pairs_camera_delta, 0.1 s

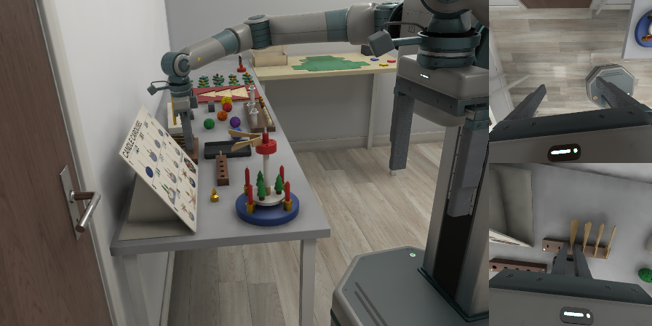R -176 -58 1335, 10 90 43, -8 -42 90, 15. L 254 26 584, 4 91 42, -22 -40 89, 128. Base. Camera 541, -4 -91 -42

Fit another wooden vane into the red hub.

R: position x=+0 y=+0 z=+0 rotation rx=+0.1 ry=-0.2 rz=+0.4 grip=-15 | L: position x=+0 y=+0 z=+0 rotation rx=+0.0 ry=+0.0 rz=+0.0 | base forward=+0 left=+0 turn_left=+0.0
